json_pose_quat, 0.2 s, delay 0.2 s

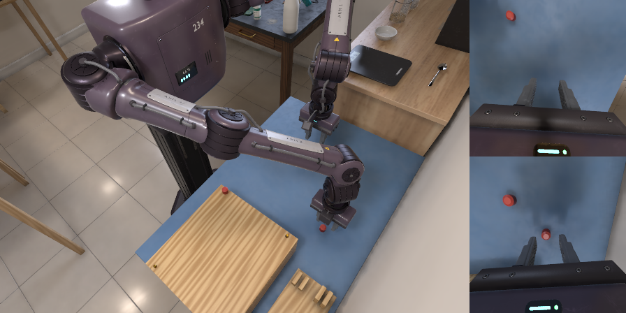R 569 26 57, 0 0 -100, 100 0 0, 40. L 399 213 151, 0 0 -100, -100 -1 0, 40. Base. Camera 653 -364 901, -45 39 -80, 75 65 -10
{"right": {"position": [0.569, 0.026, 0.057], "rotation": [0.000, 0.706, 0.708, -0.003], "gripper": 0.040}, "left": {"position": [0.399, 0.213, 0.151], "rotation": [0.001, -0.711, 0.704, 0.000], "gripper": 0.040}, "base": [0.000, 0.000, 0.000]}

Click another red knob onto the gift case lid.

{"right": {"position": [0.570, 0.026, 0.054], "rotation": [0.000, 0.706, 0.708, -0.002]}, "left": {"position": [0.399, 0.212, 0.148], "rotation": [0.002, -0.711, 0.704, 0.000]}}
